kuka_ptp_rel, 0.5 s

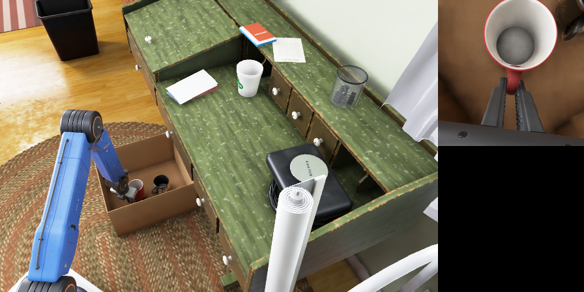R joints -27 62 111 25 -5 -12, 887 234 83, 20 6 -98, 25 -97 -1, 15. Camera 236 -695 1732, 57 33 -75, 52 -86 2

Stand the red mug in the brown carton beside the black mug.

PTP_REL {A1 -0.23, A2 1.91, A3 -1.08, A4 2.19, A5 -0.80, A6 -1.93}
GRIP(0.0)
